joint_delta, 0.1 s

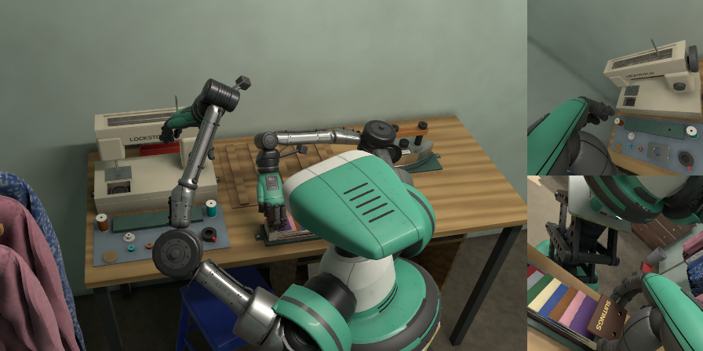R joints 107 57 -82 110 129 -92 -84, 410 -144 860, 1 3 -100, -76 65 1, 51, tips 15 14 125, 24 80 126, 6 80 125, -10 43 56, -22 41 51. L joints 128 15 -56 79 67 -115 54, 549 26 1156, 0 0 -100, -100 0 0, 96, tips 15 12 123, 21 -106 124, 4 -106 125, -13 -107 122, -28 -104 102. Torso joints 115. Base. Camera -176 752 1986, 43 -61 -67, -80 -60 4

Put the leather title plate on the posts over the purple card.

R495502498501497502497486t501515498i499491499m500491498r500499500l500500500 B500500500
